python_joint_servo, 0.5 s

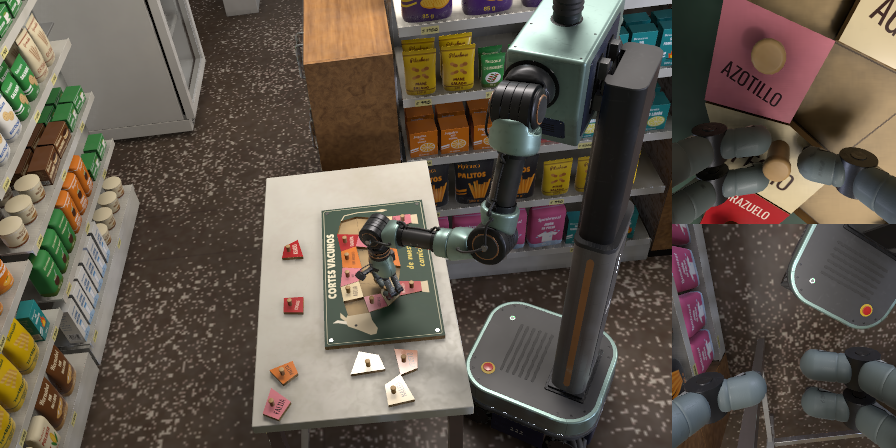R joints -35 3 122 5 -89 -119, 218 -237 898, -4 4 -100, -51 86 6, 18, tips 0 -18 129, 12 17 131, -12 17 130. L joints -6 20 86 20 -83 152, 366 370 841, -5 0 -100, 89 -45 -5, 14, tips 0 16 130, 12 -15 131, -12 -15 131. Torso joints 908. Base. Camera -312 1436 2375, 43 -57 -70, -86 -50 -12
right.servo_j([-0.605, 0.054, 2.127, 0.089, -1.559, -2.076])
right.gripper.move(0.018)
right.move_thumb(0.000, -0.018, 0.129)
right.move_index(0.012, 0.017, 0.131)
right.move_middle(-0.012, 0.017, 0.130)
left.servo_j([-0.098, 0.356, 1.497, 0.353, -1.451, 2.654])
left.gripper.move(0.014)
left.move_thumb(0.000, 0.016, 0.130)
left.move_index(0.012, -0.015, 0.131)
left.move_middle(-0.012, -0.015, 0.131)
torso.move(0.908)
base.move(0.000, 0.000, 0.000)

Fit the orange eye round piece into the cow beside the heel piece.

right.servo_j([-0.606, 0.052, 2.128, 0.087, -1.559, -2.077])
right.move_index(0.012, 0.017, 0.130)
left.servo_j([-0.179, 0.476, 1.653, 0.470, -1.502, 2.677])
left.gripper.move(0.017)
left.move_thumb(0.000, 0.018, 0.130)
left.move_index(0.012, -0.017, 0.130)
left.move_middle(-0.012, -0.017, 0.131)
